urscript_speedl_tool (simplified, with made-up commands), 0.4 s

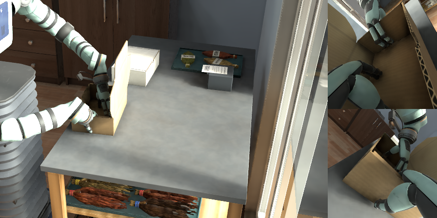R -235 964 1432, 5 99 16, 31 -16 94, 10, tips 9 34 104, 18 54 104, 4 60 104. L -201 968 1574, 2 100 -2, -43 2 90, 81, tips 14 8 103, 17 -89 104, 4 -88 105. Base. Camera 982, 2 51 86, 100 -4 0

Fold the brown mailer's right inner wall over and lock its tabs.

right: speedl(in_tool([0.002, 0.013, -0.120, -0.19, 0.00, 0.00]), a=5)
right: rq_move(186)
right: set_thumb([0.002, -0.029, -0.001])
right: set_index([0.000, 0.021, 0.002])
right: set_middle([0.000, 0.022, 0.001])
left: speedl(in_tool([-0.001, 0.000, 0.001, 0.00, 0.00, 0.00]), a=5)
left: rq_move(0)
left: set_thumb([0.000, 0.000, 0.000])
left: set_index([0.000, 0.000, 0.000])
left: set_middle([0.000, 0.000, 0.000])
set_base([0.000, 0.000, 0.000])
